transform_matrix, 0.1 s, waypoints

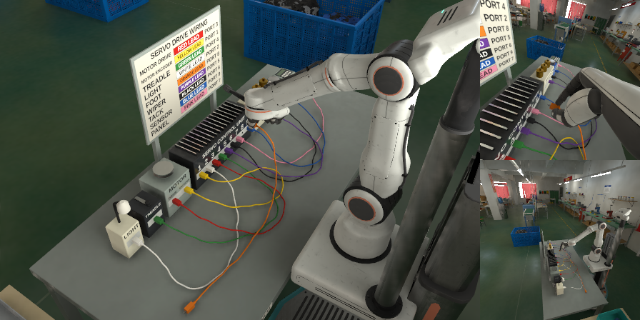R 530 -204 194, 38 -11 -92, -5 -99 10, 1, tips 22 51 176, 23 82 178, 9 64 89, -14 61 79, -31 59 72. Base. Camera -65 811 1095, 40 -62 -67, -84 -54 -1
matrix: 0.923 -0.046 0.381 0.530 -0.003 -0.994 -0.111 -0.204 0.384 0.102 -0.918 0.194; gripper: 0.001; thumb: 0.022 0.051 0.176; index: 0.023 0.082 0.178; middle: 0.009 0.064 0.089; ring: -0.014 0.061 0.079; little: -0.031 0.059 0.072
base: 0.000 0.000 0.000

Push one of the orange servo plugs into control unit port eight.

matrix: 0.917 -0.021 0.397 0.580 -0.039 -0.999 0.037 -0.273 0.396 -0.050 -0.917 0.084; gripper: 0.000; thumb: 0.026 0.072 0.169; index: 0.026 0.061 0.170; middle: 0.009 0.063 0.090; little: -0.030 0.058 0.072
